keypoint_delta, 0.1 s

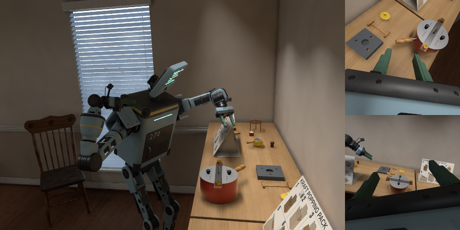R -210 313 1386, 99 7 -9, -6 -35 -94, 110. L 322 531 1620, 19 66 -73, -97 -2 -26, 48. Base. Camera 838, -1 27 96, 100 5 0

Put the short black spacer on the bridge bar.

R500500500 L522500543513500499510500508 B500500500
